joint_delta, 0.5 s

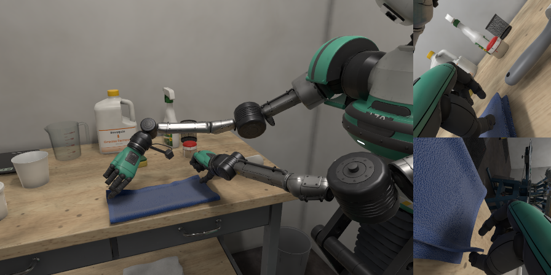R joints 46 31 -13 47 74 -60 -116, 667 -370 39, 62 -14 -77, 20 98 -2, 17, tips 15 25 124, 15 69 125, 6 45 73, -10 40 64, -21 39 59. L joints 57 -17 -90 54 83 -11 -43, 383 -383 41, 27 -50 -82, 7 86 -50, 16, tips 15 -24 124, 15 -68 125, 6 -43 72, -10 -40 64, -22 -40 58. Torso joints 360. Camera 624 416 469, -30 -90 -33, -95 31 -1

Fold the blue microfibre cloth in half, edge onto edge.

R426572531697483449743497t500501501i500498500m500499501r500500502l500500501 L440556624671040360952499t500498500i500501500m500500503r500500502l501500502
